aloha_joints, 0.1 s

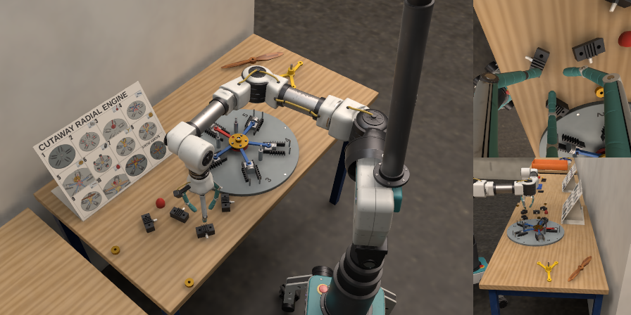R joints 98 28 -87 93 -90 94 -45, 535 -19 73, 0 -1 -100, 34 -94 1, 45, tips 0 -28 200, 25 14 199, -25 14 199. Torso joints 252. Base. Camera 273 819 1346, 12 -64 -76, -99 -17 -1
[1.710, 0.480, -1.517, 1.625, -1.569, 1.636, -0.778, 0.26, 0.000, -0.028, 0.200, 0.025, 0.014, 0.199, -0.025, 0.014, 0.199, 0.252, 0.000, 0.000, 0.000]

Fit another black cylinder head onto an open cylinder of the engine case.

[1.682, 0.429, -1.527, 1.615, -1.589, 1.607, -0.834, 0.26, 0.000, -0.029, 0.199, 0.025, 0.014, 0.199, -0.024, 0.015, 0.199, 0.252, 0.000, 0.000, 0.000]
